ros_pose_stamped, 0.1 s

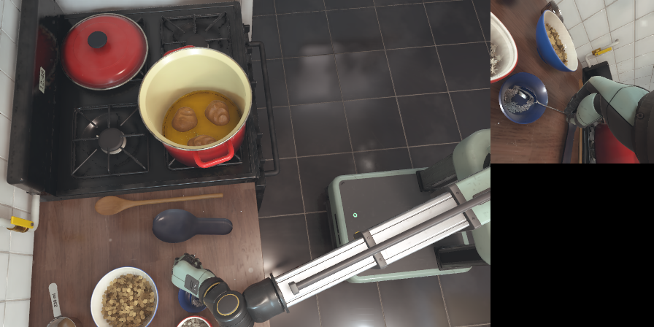R 858 124 63, -7 -50 -86, 96 -27 8, 0, tips 13 40 124, 24 50 126, 5 53 125, -11 43 56. Camera 739 177 1059, -4 -29 -96, -100 10 1
pose: {position: {x: 0.8584, y: 0.1239, z: 0.0632}, orientation: {x: 0.774, y: 0.576, z: -0.184, w: 0.187}}
gripper: {position: 0.0000}
thumb: {thumb_x: 0.0135, thumb_y: 0.0399, thumb_z: 0.1242}
index: {index_x: 0.0236, index_y: 0.0498, index_z: 0.1255}
middle: {middle_x: 0.0055, middle_y: 0.0528, middle_z: 0.1254}
ring: {ring_x: -0.0107, ring_y: 0.0428, ring_z: 0.0555}

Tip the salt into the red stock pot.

pose: {position: {x: 0.8745, y: 0.1243, z: 0.0614}, orientation: {x: 0.720, y: 0.647, z: -0.191, w: 0.166}}
thumb: {thumb_x: 0.0154, thumb_y: 0.0570, thumb_z: 0.1179}
index: {index_x: 0.0209, index_y: 0.0402, index_z: 0.1215}
middle: {middle_x: 0.0054, middle_y: 0.0435, middle_z: 0.1202}
ring: {ring_x: -0.0102, ring_y: 0.0424, ring_z: 0.0557}
